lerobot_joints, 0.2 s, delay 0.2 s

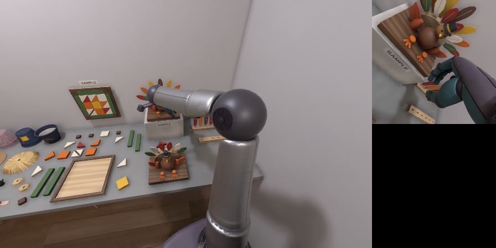R joints 18 23 35 87 -60 54 43, 620 -17 236, -2 -39 -92, 98 -16 5, 19, tips 15 30 124, 24 64 125, 6 64 125, -10 41 66, -21 39 59. Torso joints 546. Base. Head -20 40. Camera 22 125 681, 72 -26 -64, -34 -94 0
{"j1.pos": 17.7, "j2.pos": 22.9, "j3.pos": 35.3, "j4.pos": 87.4, "j5.pos": -59.7, "j6.pos": 53.8, "j7.pos": 43.0, "grip.pos": 20, "thumb_x.pos": 14.7, "thumb_y.pos": 29.7, "thumb_z.pos": 124.2, "index_x.pos": 24.0, "index_y.pos": 63.7, "index_z.pos": 125.2, "middle_x.pos": 6.1, "middle_y.pos": 64.1, "middle_z.pos": 125.1, "ring_x.pos": -9.8, "ring_y.pos": 40.6, "ring_z.pos": 66.4, "little_x.pos": -21.4, "little_y.pos": 38.8, "little_z.pos": 59.5, "t1.pos": 545.6, "forward.pos": 0.0, "left.pos": 0.0, "turn_left.pos": 0.0, "pan.pos": -19.6, "tilt.pos": 39.9}

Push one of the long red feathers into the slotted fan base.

{"j1.pos": 35.5, "j2.pos": 31.0, "j3.pos": 38.6, "j4.pos": 79.8, "j5.pos": -45.0, "j6.pos": 39.9, "j7.pos": 25.4, "grip.pos": 20, "thumb_x.pos": 14.8, "thumb_y.pos": 29.5, "thumb_z.pos": 124.3, "index_x.pos": 23.9, "index_y.pos": 63.7, "index_z.pos": 125.2, "middle_x.pos": 5.9, "middle_y.pos": 63.5, "middle_z.pos": 125.1, "ring_x.pos": -9.8, "ring_y.pos": 40.6, "ring_z.pos": 66.5, "little_x.pos": -21.5, "little_y.pos": 38.9, "little_z.pos": 59.9, "t1.pos": 545.4, "forward.pos": 0.0, "left.pos": 0.0, "turn_left.pos": 0.0, "pan.pos": -19.4, "tilt.pos": 40.0}
